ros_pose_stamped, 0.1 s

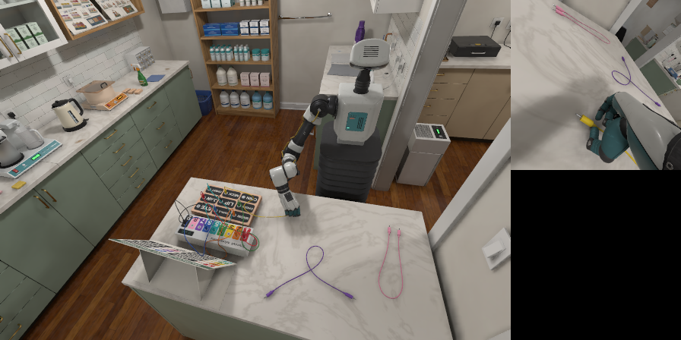R 446 -252 885, 0 0 -100, 71 70 0, 6, tips 18 32 106, 18 62 108, 6 43 74, -10 40 66, -22 39 59. Base. Camera 1198 -136 1898, -69 -26 -68, -27 96 -9
pose: {position: {x: 0.4460, y: -0.2524, z: 0.8853}, orientation: {x: 0.386, y: 0.923, z: -0.001, w: 0.000}}
gripper: {position: 0.0056}
thumb: {thumb_x: 0.0176, thumb_y: 0.0323, thumb_z: 0.1063}
index: {index_x: 0.0178, index_y: 0.0623, index_z: 0.1081}
middle: {middle_x: 0.0061, middle_y: 0.0434, middle_z: 0.0741}
ring: {ring_x: -0.0097, ring_y: 0.0400, ring_z: 0.0662}
little: {little_x: -0.0217, little_y: 0.0393, little_z: 0.0592}
base: {forward: 0.0000, left: 0.0000, turn_left: 0.000}

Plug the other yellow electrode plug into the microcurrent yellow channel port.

pose: {position: {x: 0.4459, y: -0.2513, z: 0.8818}, orientation: {x: 0.386, y: 0.923, z: -0.001, w: 0.000}}
gripper: {position: 0.0054}
thumb: {thumb_x: 0.0176, thumb_y: 0.0325, thumb_z: 0.1068}
index: {index_x: 0.0175, index_y: 0.0620, index_z: 0.1081}
middle: {middle_x: 0.0065, middle_y: 0.0431, middle_z: 0.0736}
ring: {ring_x: -0.0098, ring_y: 0.0404, ring_z: 0.0660}
little: {little_x: -0.0213, little_y: 0.0394, little_z: 0.0589}
base: {forward: 0.0000, left: -0.0002, turn_left: 0.000}
